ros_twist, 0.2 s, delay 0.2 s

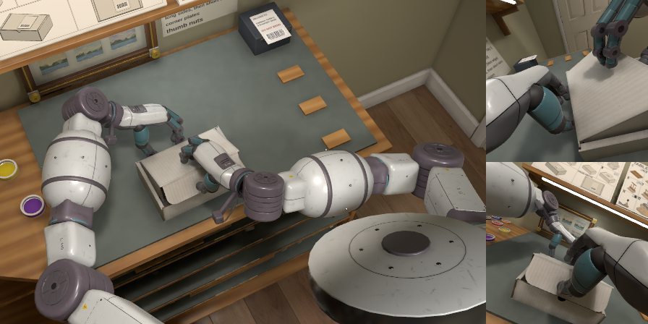R 661 59 962, 42 21 -88, 90 3 44, 52, tips 21 21 153, 29 93 154, 6 94 155. L 803 78 885, -28 -20 -94, -17 97 -15, 45, tips 21 -25 153, 30 -91 155, 6 -91 154. Base. Camera -50 345 2261, 45 -26 -85, -46 -89 3

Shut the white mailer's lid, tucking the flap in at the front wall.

right_twist: {linear: {x: 0.035, y: -0.002, z: -0.009}, angular: {x: 0.01, y: 0.16, z: 0.00}}
right_gripper: {position: 0.037}
right_thumb: {thumb_x: 0.000, thumb_y: 0.005, thumb_z: -0.004}
right_index: {index_x: 0.000, index_y: 0.000, index_z: 0.000}
right_middle: {middle_x: 0.000, middle_y: 0.000, middle_z: 0.000}
left_twist: {linear: {x: 0.000, y: 0.000, z: 0.000}, angular: {x: 0.00, y: 0.00, z: 0.00}}
left_gripper: {position: 0.046}
left_thumb: {thumb_x: 0.000, thumb_y: 0.000, thumb_z: 0.000}
left_index: {index_x: 0.000, index_y: 0.000, index_z: 0.000}
left_middle: {middle_x: 0.000, middle_y: 0.000, middle_z: 0.000}
cmd_vel: {linear: {x: 0.000, y: 0.000}, angular: {z: 0.00}}
